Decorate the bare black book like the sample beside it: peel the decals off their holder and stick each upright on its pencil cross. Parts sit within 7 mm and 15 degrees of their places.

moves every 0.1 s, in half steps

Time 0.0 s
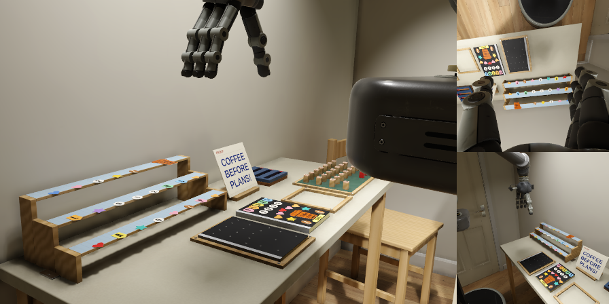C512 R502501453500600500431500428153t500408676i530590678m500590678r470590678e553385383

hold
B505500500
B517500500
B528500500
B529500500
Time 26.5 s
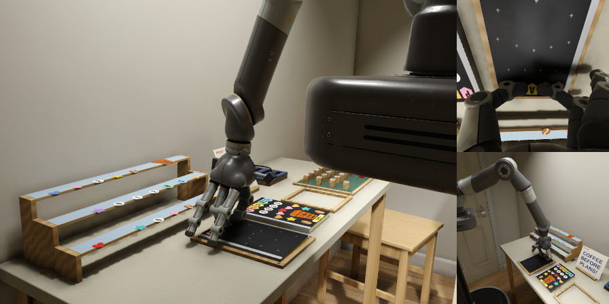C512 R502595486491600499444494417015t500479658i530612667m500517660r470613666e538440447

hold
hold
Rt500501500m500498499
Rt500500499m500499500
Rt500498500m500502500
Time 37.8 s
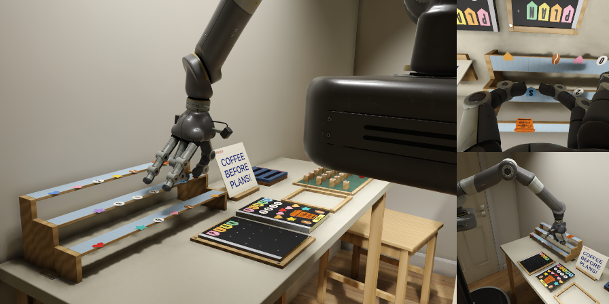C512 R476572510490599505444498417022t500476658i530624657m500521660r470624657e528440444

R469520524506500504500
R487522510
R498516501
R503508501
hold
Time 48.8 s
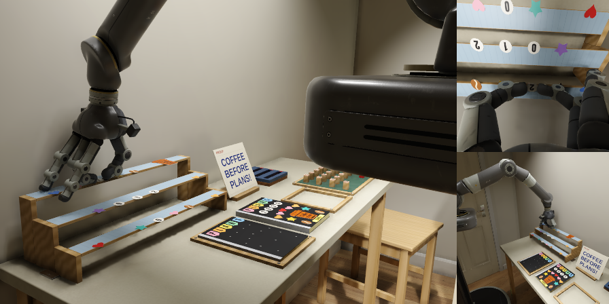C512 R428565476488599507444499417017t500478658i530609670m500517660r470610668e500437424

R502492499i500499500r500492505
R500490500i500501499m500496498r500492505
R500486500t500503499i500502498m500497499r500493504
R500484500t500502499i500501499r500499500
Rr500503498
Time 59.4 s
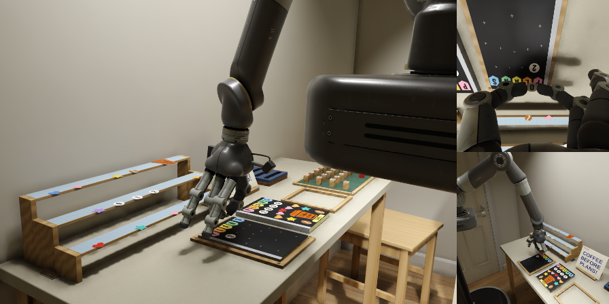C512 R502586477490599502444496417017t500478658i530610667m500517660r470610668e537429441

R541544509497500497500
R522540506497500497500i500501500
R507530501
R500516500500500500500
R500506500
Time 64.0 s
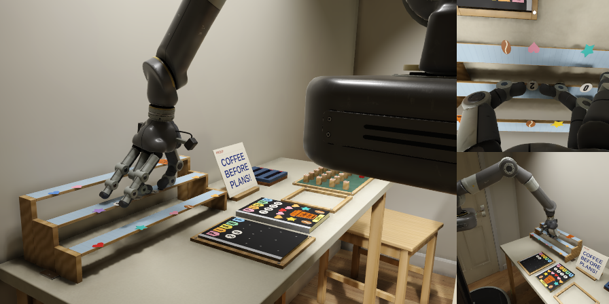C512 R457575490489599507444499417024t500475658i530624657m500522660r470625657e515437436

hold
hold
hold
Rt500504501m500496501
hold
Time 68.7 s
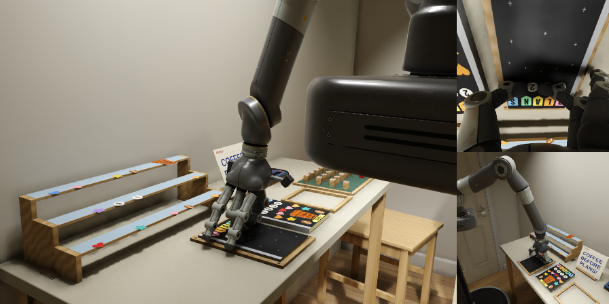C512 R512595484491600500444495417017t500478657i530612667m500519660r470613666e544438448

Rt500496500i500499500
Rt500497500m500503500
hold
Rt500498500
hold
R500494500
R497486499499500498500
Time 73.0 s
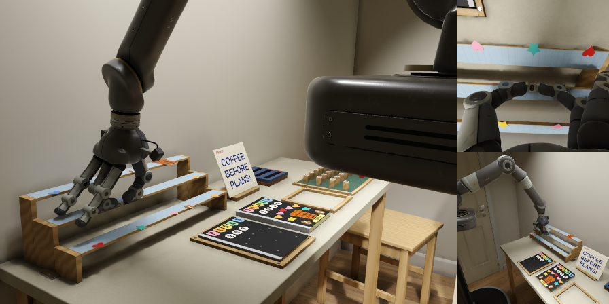C512 R442575467489599508444500417018t500478658i530621660m500519660r470624657e502432424

Rt500504500i500503497m500497500
Rt500500499i500503498m500499499
Rt500501498i500499501m500496497r500496503
Rt500502498i500494505m500495497r500491507
Rt500503499i500492506m500494498r500490508
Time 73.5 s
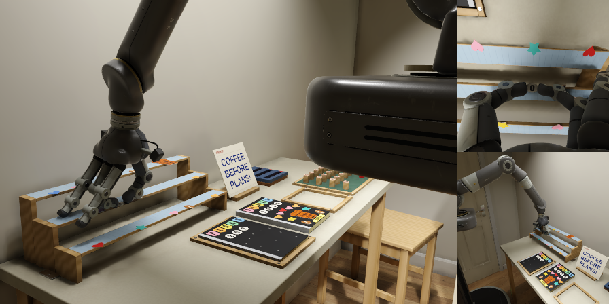C512 R442576467489599508444500417017t500478657i530619662m500518659r470617664e502432424

Ri500491507r500492506
R501502502i500492506r500494505
R503500503500500500500t500504499i500492505r500494504
R503498503
R503496501
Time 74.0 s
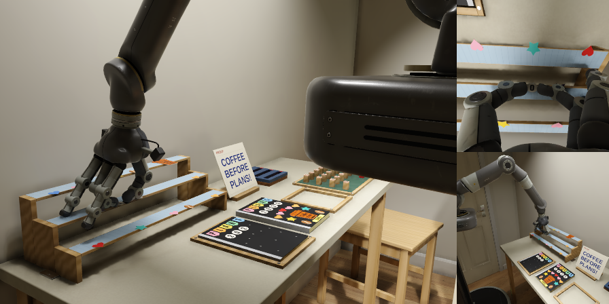C512 R442575467488599507444499417017t500478658i530606671m500518660r470612667e503432424

R500494500t500505498i500494503m500494498r500492505e492496491
R500490500t500503499i500494503m500496499
R500486500m500496498
R503484501i500498501m500496498
Rt500502499i500503498m500497498r500501499
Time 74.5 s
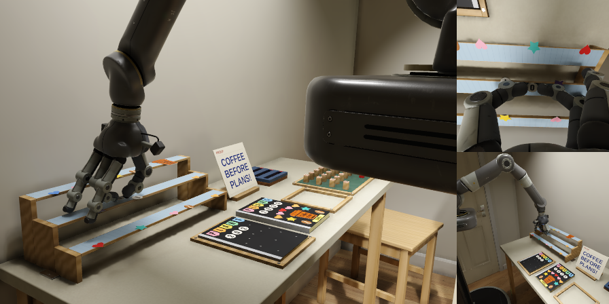C512 R442572467488599508444500417017t500478658i530601673m500518660r470605672e503430423

R500496500i500506497r500503498
Ri500507496r500504497
Ri500506497
R503498501
R513486505i500502498m500497499r500502499
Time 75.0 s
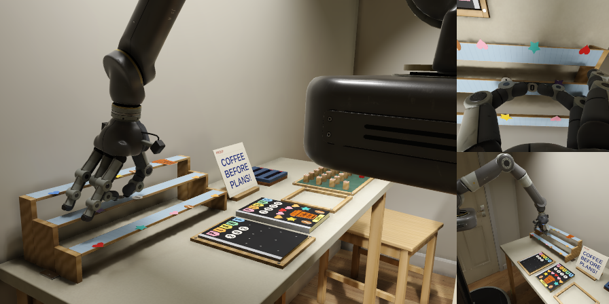C512 R443571467488599508444500417017t500478658i530609669m500518660r470608669e504429423

R531474511497500499500
R561480522
R589496529497500499500
R599512534497500499500
R598520532497500499500
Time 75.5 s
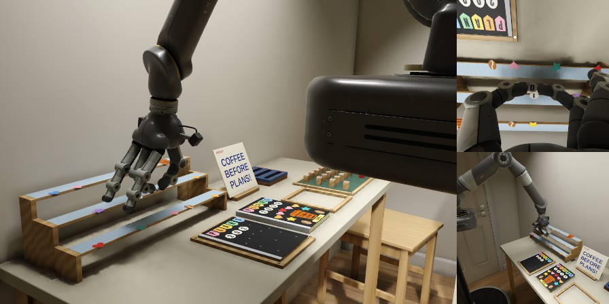C512 R464570474489599506444499417017t500479658i530609668m500518660r470610668e515424428

R598526532497500499500
R597530533497500499500i500502499r500501499
R596534531496500500500
R594536532495500498500r500502499
R594540532i500501500
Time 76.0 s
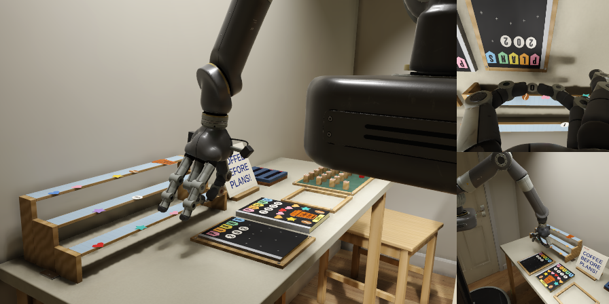C512 R491579483490599502444496417017t500479658i530611667m500518660r470612667e532427438

R594542532497500499500i500501500r500501499
R591544529497500499500
R583544527497500499500r500501499e544532527
R569542523
R554538518499500498500
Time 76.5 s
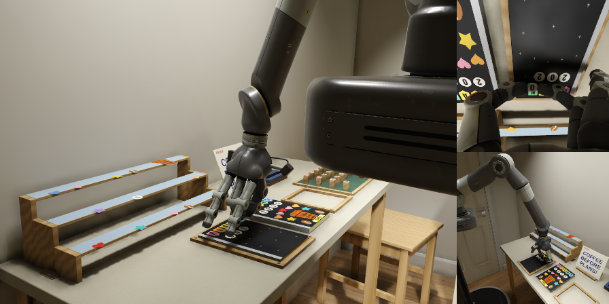C512 R513591490491600500445495417017t500479658i530612667m500518660r470613666e546436447

R533532510
R512526503
R501514502
hold
R499502498
hold
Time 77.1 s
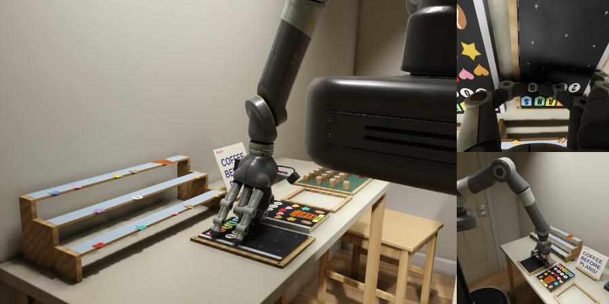C512 R516595490491600499445495417017t500479658i530613666m500518660r470613666e548440449

Rt500501500i500500499m500498499
Ri500500499m500499500
Rt500499500i500500501m500501500
Rt500497500i500501500m500502500
Rt500496500i500501500m500504500
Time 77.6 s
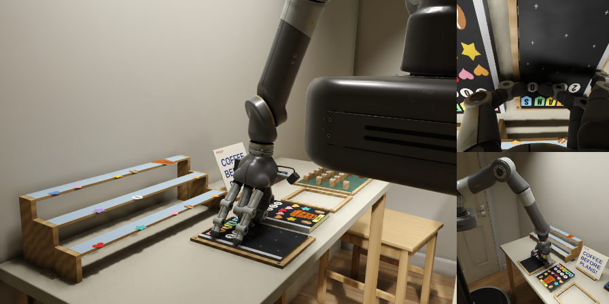C512 R516595490491600500445495417018t500478657i530614666m500519660r470613666e548440449

Ri500499501
hold
Rt500497501i500498501
R500500500
R500494500i500498501
R497486499500500500500
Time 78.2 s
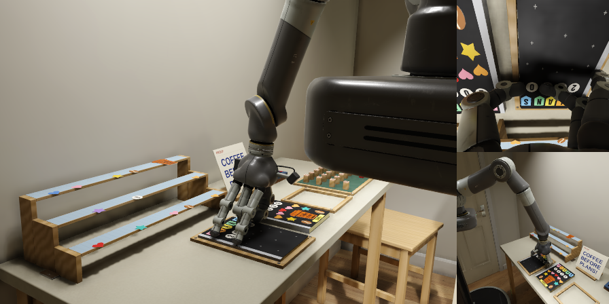C512 R516595490491600500445495417025t500474658i530613666m500522661r470613666e548440449

R489488489495500498500t500501500i500501500r500501499
R481498480489500496500i500507495r500506495
R483508486492500497500i500509493r500509493
R493514494r500509493
R502512499r500506495
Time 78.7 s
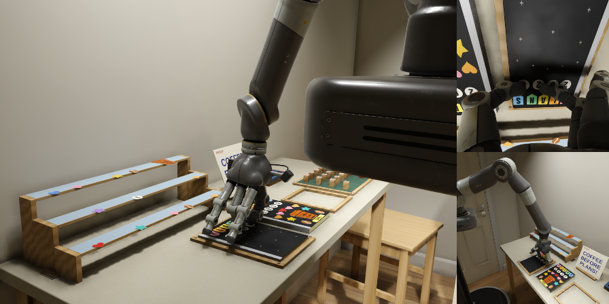C512 R513595487493600494445492417024t500475657i530618663m500522661r470621660e545441449

R502510499i500505496r500503497
Ri500505496
Rt500499502i500505496
R501506497498500501500
Rt500498503
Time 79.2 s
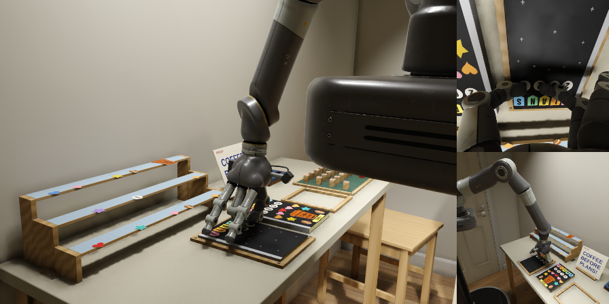C512 R513595488493600495445492417023t500477656i530623658m500522661r470624657e545441449

hold
R499504498t500493503m500504499
R496490500t500491503m500505499r500501500
R489470505500500500500t500490503m500505500
R468452522t500494501
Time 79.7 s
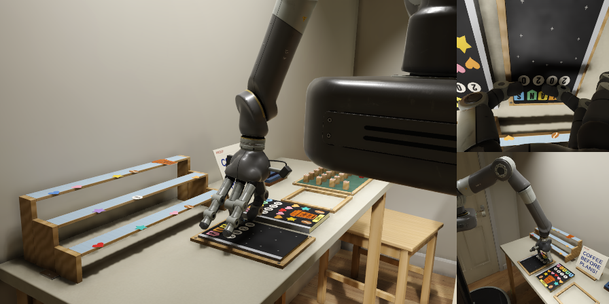C512 R511591489493600495444492417035t500469659i530624657m500527660r470625656e545439448

R449442537502500499500t500499499
R438440544t500502499
R434442544502500499500
R435444545504500498500
R433446546504500498500
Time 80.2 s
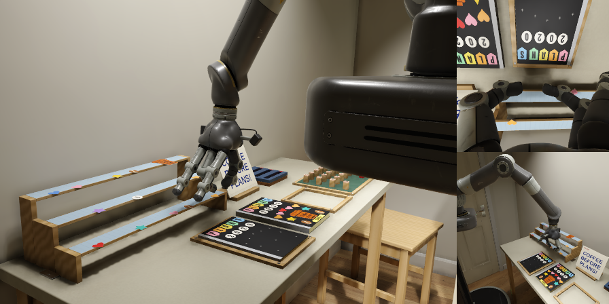C512 R494574501494600497444495417035t500470658i530624657m500527660r470625657e537436445

R431448547504500498500
R432452549504500500500
R430454550504500500500
R430456550
R429466548504500498500
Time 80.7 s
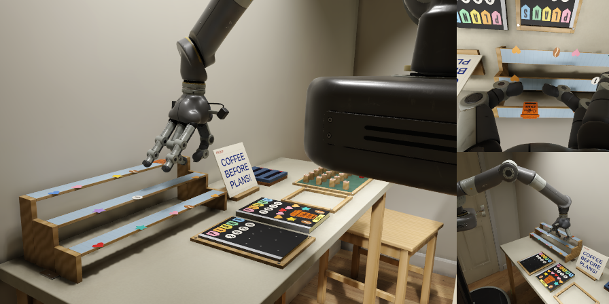C512 R474561515495600500444497417034t500470658i530624657m500527660r470625657e527442444

R433480546
R448504535504500500500
R465524526
R484528513
R496524506
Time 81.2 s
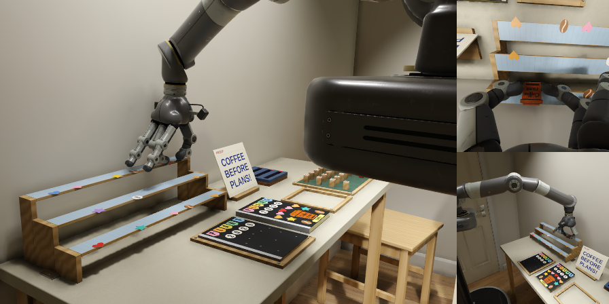C512 R464565523496600502444499417034t500470658i530624657m500528660r470625657e518458445

hold
R500502500
R500500500502500499500
hold
hold
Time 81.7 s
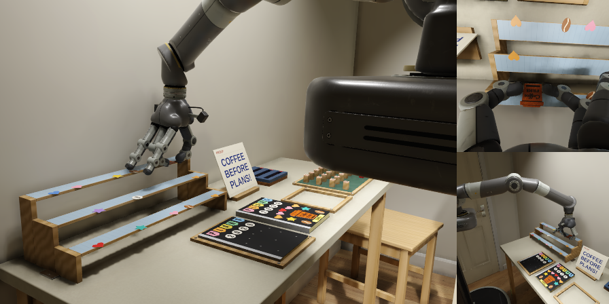C512 R464566523496600503444500417034t500470658i530624657m500528660r470625657e518459445

hold
Rt500505500m500495500
hold
Rm500495500
Rt500503500m500496500
Rt500503500
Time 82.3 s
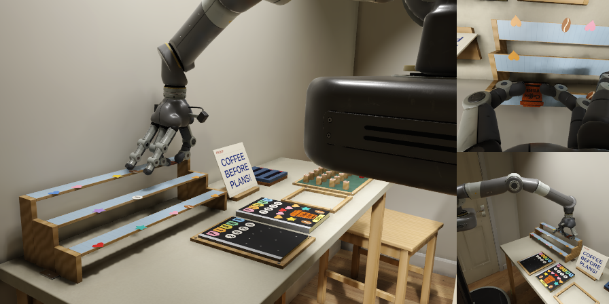C512 R464566523496600503444500417025t500475658i530624657m500522661r470625657e518459445

Rt500499499m500498499
Rt500500499i500497502m500497499r500498502
Ri500496504m500496499r500496503
Ri500494505r500495504
Ri500493505
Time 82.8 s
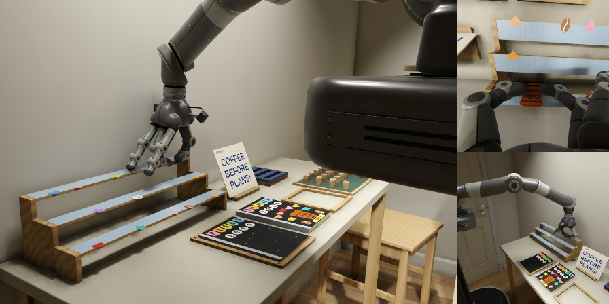C512 R464566523496600503444500417023t500475658i530620661m500521661r470621660e518459445

Rt500501499i500496503r500494505
Ri500496503m500496498r500494505
hold
Rt500501500r500496503
R500500500
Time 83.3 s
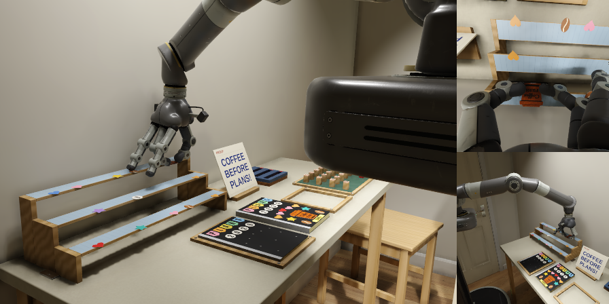C512 R464565522495600502444499417023t500475658i530614665m500521661r470618662e518459445

R500498500
R501494502r500496503
R501492502
R501492502
R502490499
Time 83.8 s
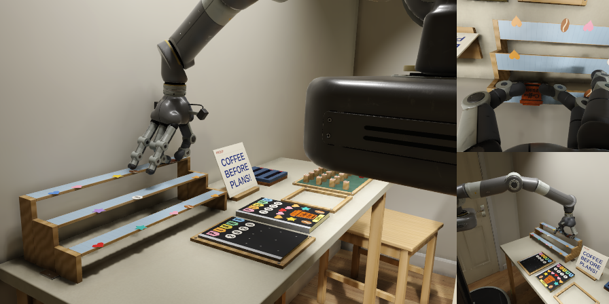C512 R464564523496600503444500417023t500475658i530614665m500521660r470615665e518458445

R502488499
R499486498
R497488499
hold
hold
hold
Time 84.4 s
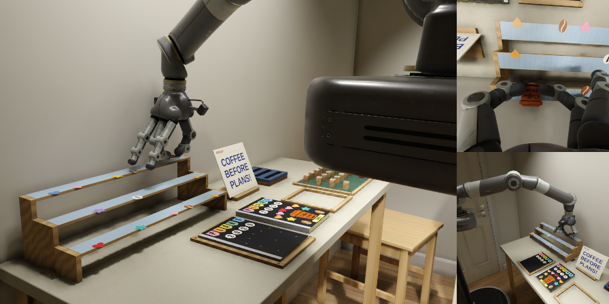C512 R464561523496600503444500417023t500475658i530614665m500520660r470615665e518456444

R509482492
R523466482
R544472466
R564490451
R573504443i500501499m500498499
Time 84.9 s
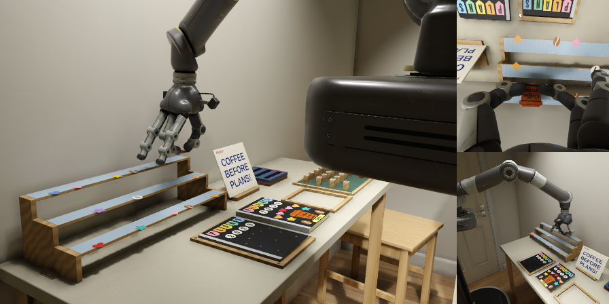C512 R473556515496600503444500417023t500475658i530614665m500520660r470615665e525439442

R579516436
R582526432
R580530433497500499500r500500499
R579534436494500496500
R577536436493502494500e518478492
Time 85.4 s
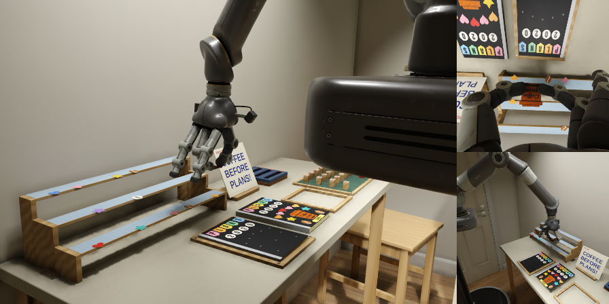C512 R495563497496600502444500417023t500475658i530615665m500520660r470614665e536424438

R576538439492502492500
R578540438492500492500
R578542438492500491500
R576544439492500491500
R573546441492500491500
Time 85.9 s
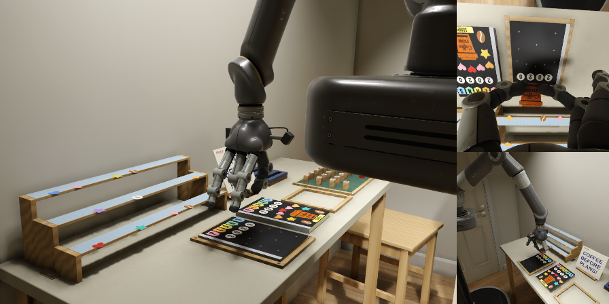C512 R516575479503600495444498417023t500475658i530615665m500520660r470615664e540422438

R571546441492502491500
R566544446492502492500
R556542454493500494500
R540536467495500493500
R523530482
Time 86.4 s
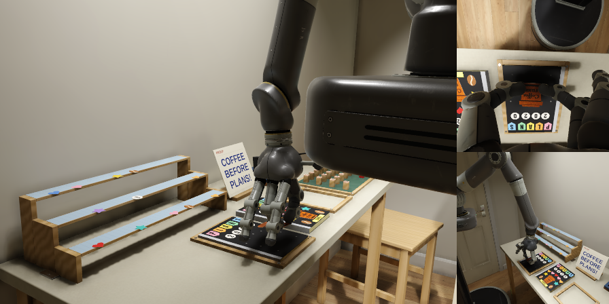C512 R533587466510599489443497418023t500475658i530615665m500520660r470615664e542426441

R509520492
R504506498497500499500
hold
R500500500500500500500
hold
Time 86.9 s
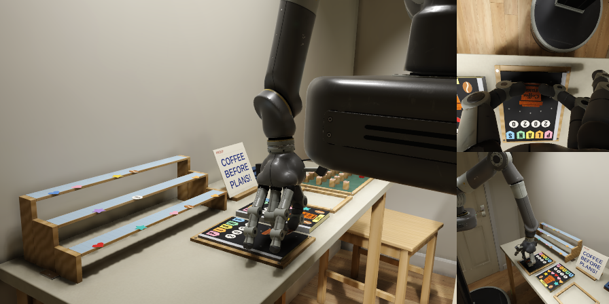C512 R534589465511599488443496418023t500475658i530615665m500520660r470615664e542428442

hold
R498504501
R499512503500498500500
R499516503500496500500
R499516503
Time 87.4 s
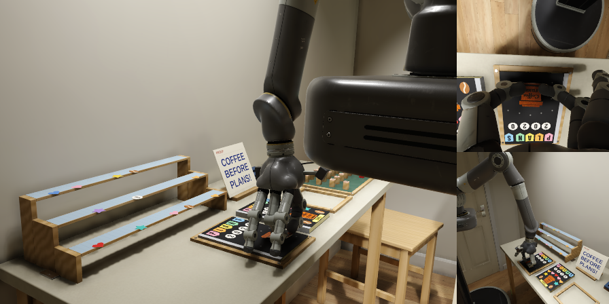C512 R534591465511599488444496417023t500475658i530615665m500520660r470615664e541430443

R500514500
R499514498
R500512500
R500510500
R500506500
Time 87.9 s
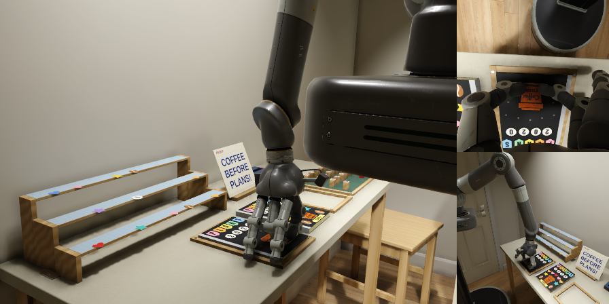C512 R534595465511599488444496417023t500475658i530615665m500520660r470615664e540433444

hold
hold
Rm500498499r500501500
Rt500499500i500503498m500500499r500503499
Rt500498500i500507495m500503500r500506496
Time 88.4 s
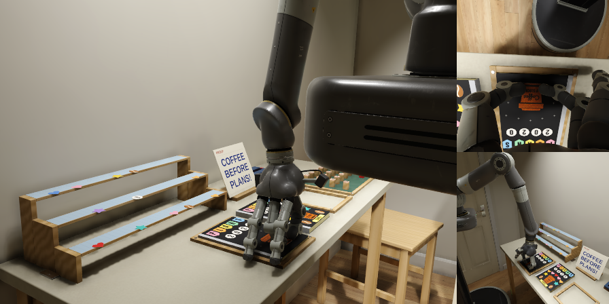C512 R534595465511599488444496417023t500475657i530616664m500521660r470616664e540433444

Rt500496500i500509493m500506500r500508493
Rt500496501
Rt500495501i500503497m500507501
Rt500495502m500508502
Rt500494502m500509502
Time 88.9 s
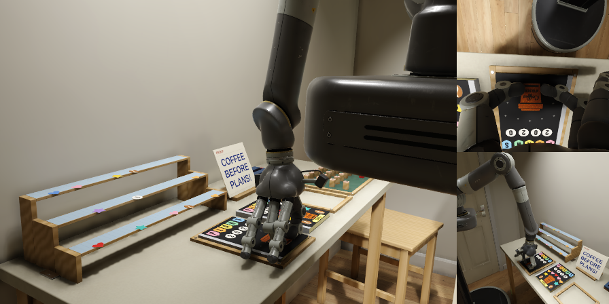C512 R534595465511599488444496417030t500473657i530623659m500526660r470624657e540433444

Ri500503497m500502501
Rm500499500
R501500502
R501496502t500497502m500498500
R501492502i500504496
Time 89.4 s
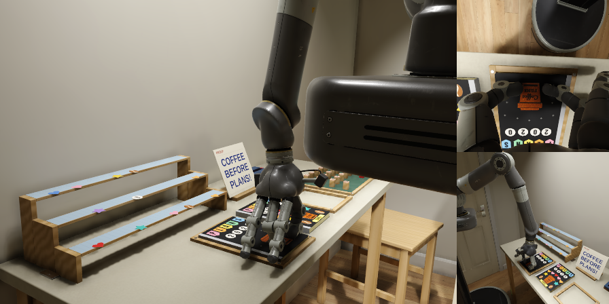C512 R534595465511599488444496417035t500470658i530622660m500527660r470624657e540433444

R500488500t500500501
R500486500t500502500
R500490500t500502499i500503497
Rt500502499
hold
Ri500503497
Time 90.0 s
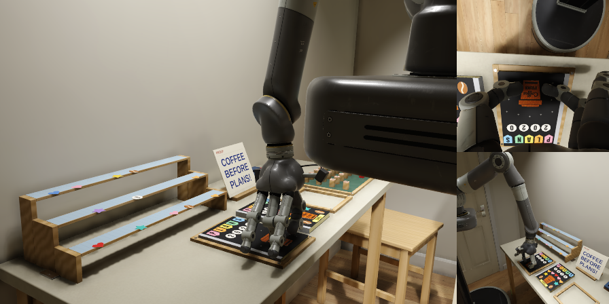C512 R534592465511599488444496417033t500471658i530621660m500527660r470624657e541431443

R497500493502500504500
R488504472503502516500
R480508458504502524500
R486512471503502518500i500503497
R490514491
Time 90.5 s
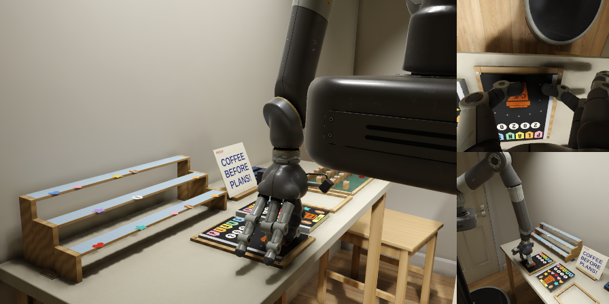C512 R530594459499600491444492418033t500471658i530620661m500527660r470624657e548430444

R473510509
R456506519i500503497
R451504519
R455504517i500503497
R475504528t500499502i500503497e489512505
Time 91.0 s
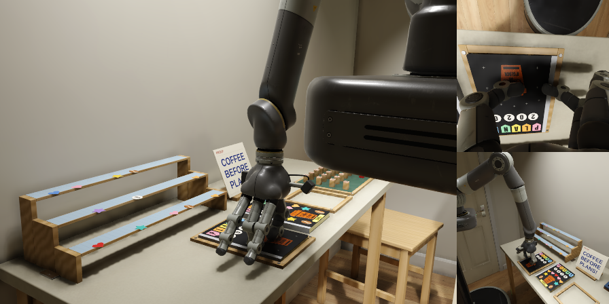C512 R521595463498600491444492418031t500472656i530618663m500527660r470624657e543433445

R501504532t500498502i500503497
R528504510i500503497
R549504483t500497503i500504496
R556504469t500496503
R549504472i500506495
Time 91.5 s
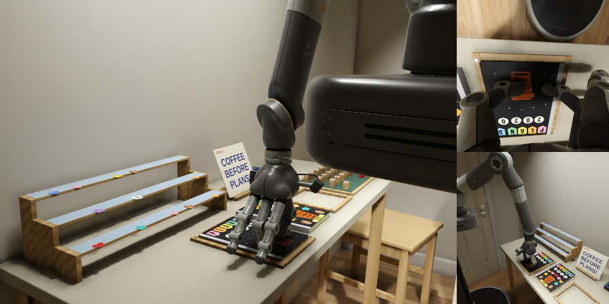C512 R528595463498600491444492418031t500473657i530615665m500527660r470624657e547432445

R535504490t500496503
R517504510t500496503
R489504526i500505496
R467504536i500505496
R460506539t500496503i500505496
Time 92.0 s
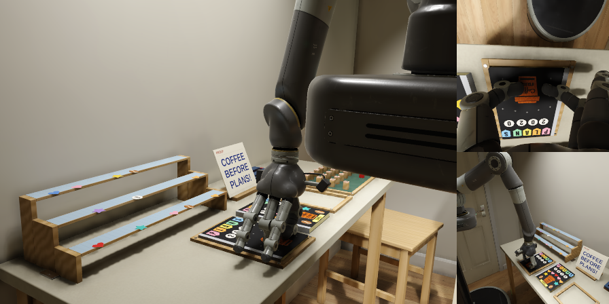C512 R529595466498600491444492418032t500472658i530620661m500527660r470624657e549433446

R467506536t500496503i500505496
R481506521
hold
Rt500495503
R499506503i500502498
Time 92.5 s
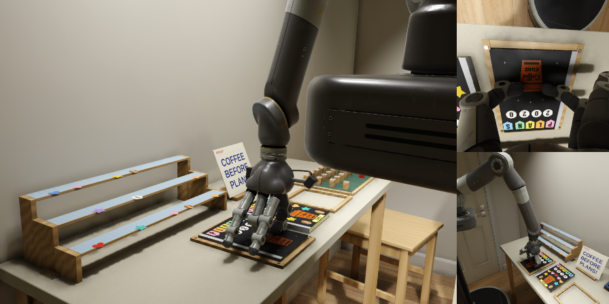C512 R525595471498600491443492418032t500471658i530623659m500527660r470624657e547434447

R497502503t500502502m500496500
R493486509t500503499i500500499m500493497r500499502
R484468520501498502500t500510495i500497502m500484492r500496503
R466456538503500501500t500516491i500494505m500477487r500493506
R450454556503500501500t500514494i500494505m500482491r500493506
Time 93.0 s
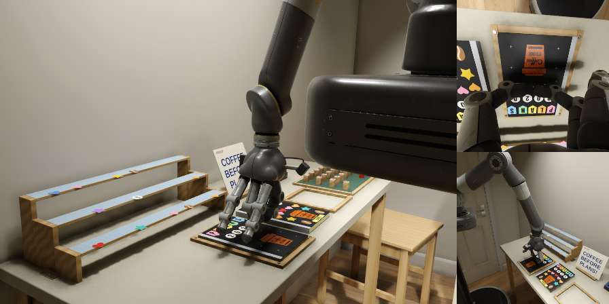C512 R519587478497600493444492418003t500482653i530615665m500508651r470620661e547431445

R440456569503500501500t500497503i500506495m500510506r500504497
R439460572504500500500i500507494m500517510
R437462571504500500500i500506495e466510497
R437466571504500500500t500495502i500505496
R435468571505500502500i500505496
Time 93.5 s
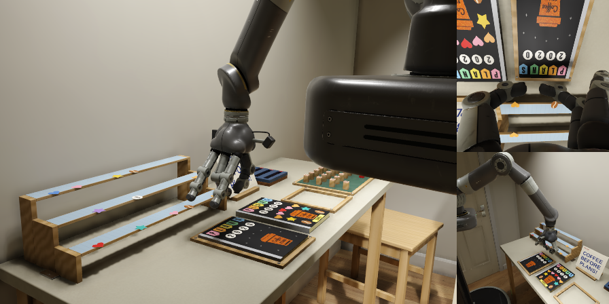C512 R502577498497600496444495417022t500476658i530619662m500522660r470624657e540433445

R436470573505500502500
R438472574507500501500i500505496
R436478573
R435484571504500500500
R440494567505500502500i500502498
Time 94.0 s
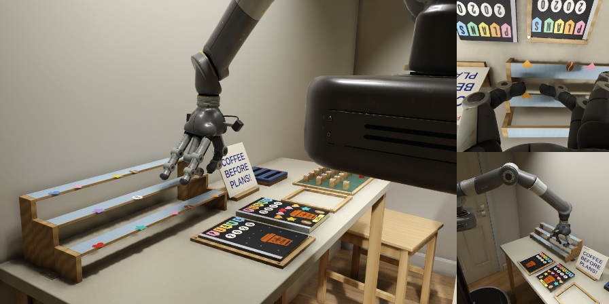C512 R484570518496600500444498417024t500475658i530623659m500522660r470624657e531446447

R453510553505500502500
R468524538504500500500
R484528520504500500500i500503497
R497522508
R501510502
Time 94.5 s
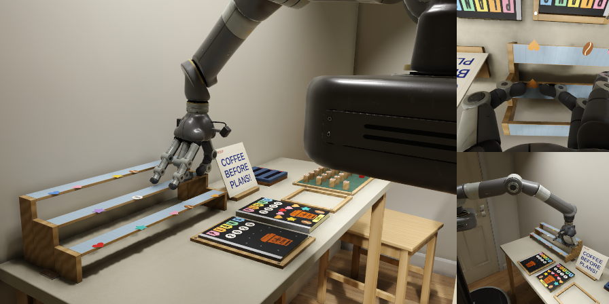C512 R479575525496600502444500417023t500476657i530623659m500522660r470624657e526460449

hold
hold
Rt500504501i500502498m500496501
hold
R501506497m500496501
